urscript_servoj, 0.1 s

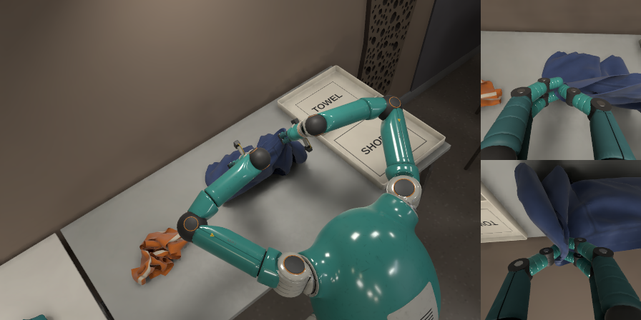R joints 120 67 -64 120 70 -91 -11, 557 -125 1041, 65 1 -76, -1 100 1, 0, tips 0 -6 142, 12 8 145, -12 8 145. L joints 118 61 -61 118 -112 95 -9, 557 100 1037, 64 -2 -77, -1 -100 1, 0, tips 0 4 142, 12 -5 145, -12 -7 144. Torso joints 382. Base. Camera -383 630 2367, 55 -32 -77, -57 -82 -7
servoj([2.0867, 1.1675, -1.1093, 2.0999, 1.2276, -1.5921, -0.1902]) # right
rq_move(255) # right
set_thumb([0.000, -0.006, 0.142]) # right
set_index([0.012, 0.008, 0.145]) # right
set_middle([-0.012, 0.008, 0.145]) # right
servoj([2.0574, 1.0707, -1.0661, 2.0667, -1.9506, 1.6535, -0.1611]) # left
rq_move(255) # left
set_thumb([0.000, 0.004, 0.142]) # left
set_index([0.012, -0.005, 0.145]) # left
set_middle([-0.012, -0.007, 0.144]) # left
set_torso([0.382])
set_base([0.000, 0.000, 0.0000])

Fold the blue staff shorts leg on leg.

servoj([2.0626, 1.1652, -1.1089, 2.1511, 1.2780, -1.6102, -0.1402]) # right
set_thumb([0.000, 0.012, 0.132]) # right
set_index([0.012, -0.008, 0.137]) # right
set_middle([-0.012, -0.009, 0.137]) # right
servoj([2.0376, 1.0859, -1.0751, 2.1285, -1.8998, 1.6626, -0.1112]) # left
set_thumb([0.000, -0.014, 0.131]) # left
set_index([0.012, 0.011, 0.136]) # left
set_middle([-0.012, 0.008, 0.137]) # left
set_base([0.000, 0.000, 0.0001])
